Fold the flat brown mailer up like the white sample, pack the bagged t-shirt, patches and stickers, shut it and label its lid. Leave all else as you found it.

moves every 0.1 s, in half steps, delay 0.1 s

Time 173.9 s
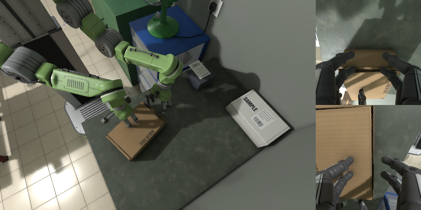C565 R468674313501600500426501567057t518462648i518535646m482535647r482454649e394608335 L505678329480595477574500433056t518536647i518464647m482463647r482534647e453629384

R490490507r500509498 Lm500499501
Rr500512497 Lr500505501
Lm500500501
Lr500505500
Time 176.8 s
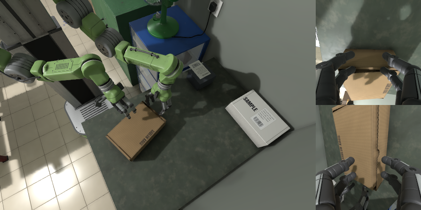C565 R471671320544581461440559554055t518464647i518535646m482535647r482464646e369632350 L505678329480595477574500433056t518536647i518464647m482464647r482535647e453629384

Lm500502501
hold
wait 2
R499500499
R504502493
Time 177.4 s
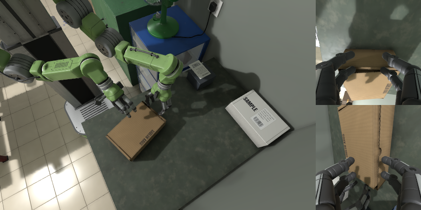C565 R471671320548576457443564551055t518464647i518535646m482535647r482464646e365635352 L505678329480595477574500433056t518536647i518464647m482464647r482535647e453629384

R514504486
R518504482
R517500483 Lr500507500
R511496489
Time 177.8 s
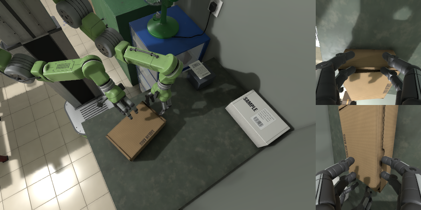C565 R473671318548577457443564551055t518464647i518535646m482535647r482464646e367634351 L505678329480595477574500433056t518536647i518464647m482464647r482535647e453629384

R506492494
R503488497 Lm500502501
R501484499
R501488499 Lr500505501
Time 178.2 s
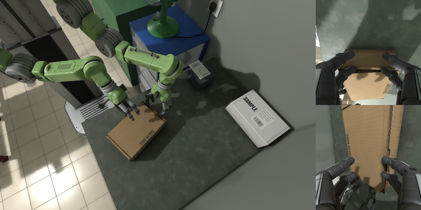C565 R475669317548577457443564551055t518464647i518536646m482536647r482464646e369632350 L505678329479595477574500433056t518536647i518464647m482464647r482537646e453628383

hold
Lr500504501
hold
hold
R491504506 Lr500503502
